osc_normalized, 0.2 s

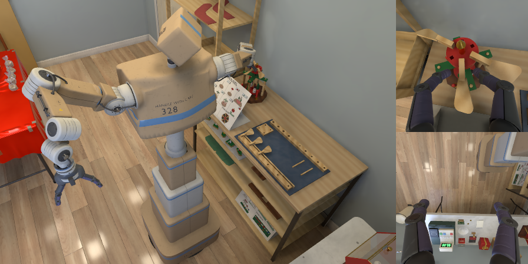R 285 -520 525, 0 0 -100, 0 100 0, 126, tips 0 -74 146, 0 74 147. L -342 796 266, -15 62 -77, 98 20 -3, 43, tips 0 30 146, 0 -30 147. Base. Camera 968 -446 1417, -59 36 -72, 51 86 2

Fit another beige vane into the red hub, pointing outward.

[-0.002, 0.000, 0.000, 0.000, 0.000, 0.000, -1.00, 0.000, 0.000, 0.000, 0.000, 0.000, 0.000, 0.040, -0.068, 0.075, 0.000, 0.000, 0.000, 0.31, 0.000, 0.000, 0.000, 0.000, 0.000, 0.000, 0.000, 0.000, 0.000]
